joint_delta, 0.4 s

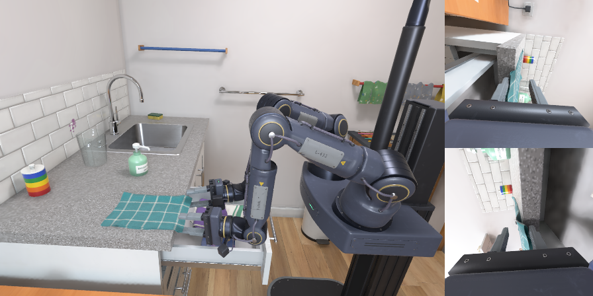R joints -37 82 -20 99 23 -74 -90, 605 26 924, 98 17 -10, -10 0 -99, 44. L joints -8 71 -23 109 -10 -83 -88, 606 162 924, 98 -18 -10, 10 0 99, 44. Torso joints 592. Base. Camera 484 789 1451, 1 -92 -39, -100 -3 3

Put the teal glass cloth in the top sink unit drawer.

R497492500506501504498500 L498493499504499503501500
